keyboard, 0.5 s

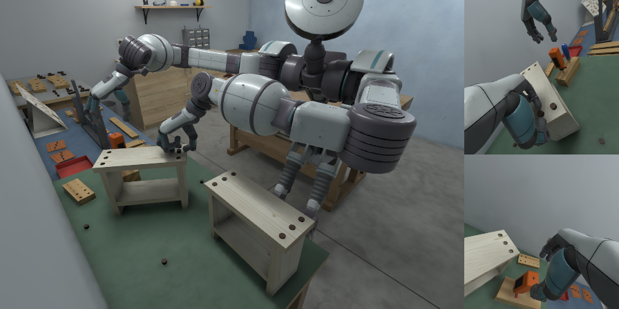R -437 352 803, -9 100 2, -84 -6 -54, 70, tips 21 13 153, 30 103 155, 6 103 155. L -185 430 698, 0 100 0, 99 0 15, 14, tips 24 -33 133, 26 -79 135, 9 -54 85. Base. Camera 646, 0 53 85, 100 0 0

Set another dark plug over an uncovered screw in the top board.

L> r2 x1 thumb 0 -2 0 middle 0 0 4
